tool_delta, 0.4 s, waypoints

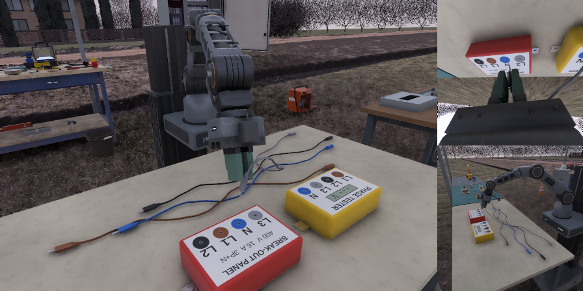R 34 247 425, 6 91 -42, 85 17 49, 11. Base. Camera 1231, -1 40 91, 100 3 0

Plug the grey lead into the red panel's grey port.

R494519528494486524489 B500500500
